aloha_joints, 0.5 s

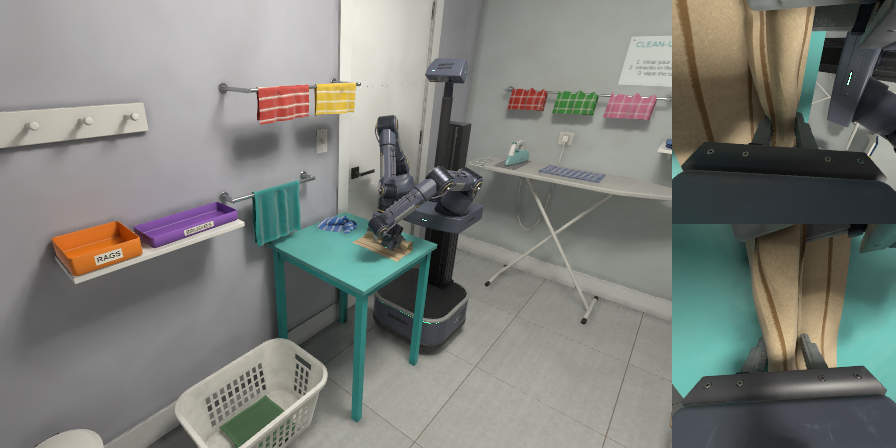R joints -35 52 -11 109 -39 23 -26, 440 -21 22, 20 -1 -98, 98 -3 20, 47. L joints -1 75 12 59 -17 103 -66, 436 98 32, -79 2 -62, -62 1 79, 29. Torso joints 443. Base. Camera 1764 925 796, -67 -62 -40, -68 73 1
[-0.022, 1.312, 0.214, 1.022, -0.291, 1.789, -1.147, 0.26, -0.613, 0.912, -0.198, 1.896, -0.683, 0.406, -0.449, 0.42, 0.443, 0.000, 0.000, 0.000]

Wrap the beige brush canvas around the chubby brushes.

[-0.021, 1.313, 0.215, 1.021, -0.292, 1.791, -1.153, 0.22, -0.617, 0.914, -0.203, 1.896, -0.685, 0.404, -0.445, 0.37, 0.443, 0.000, 0.000, 0.000]
